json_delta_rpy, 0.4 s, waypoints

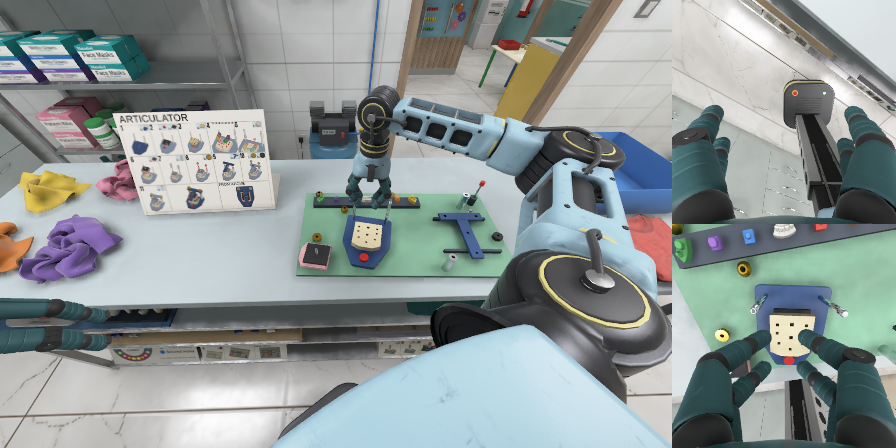R 442 -351 154, -3 3 -100, -67 -74 0, 25, tips 18 -19 131, 19 21 131, -19 21 131, -19 -22 132. L 349 216 275, 0 0 -100, 0 -100 0, 112, tips 19 66 131, 19 -66 131, -19 -66 131, -19 66 131. Base. Head -33 50. Camera 117 -43 575, 54 -35 -76, -55 -84 0

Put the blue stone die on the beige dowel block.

{"right": {"position": {"x": 94.1, "y": -31.7, "z": -42.9}, "rotation": {"roll": 3.3, "pitch": 3.5, "yaw": 7.4}, "grip": 0.18, "thumb": {"thumb_x": 0.0, "thumb_y": 1.4, "thumb_z": -0.1}, "index": {"index_x": 0.0, "index_y": -2.7, "index_z": -0.1}, "middle": {"middle_x": 0.0, "middle_y": -2.5, "middle_z": -0.1}, "ring": {"ring_x": 0.0, "ring_y": 2.7, "ring_z": -0.1}}, "left": {"position": {"x": 0.6, "y": -0.1, "z": 0.1}}, "base": {"forward": 0.0, "left": 0.1, "turn_left": 0.0}}
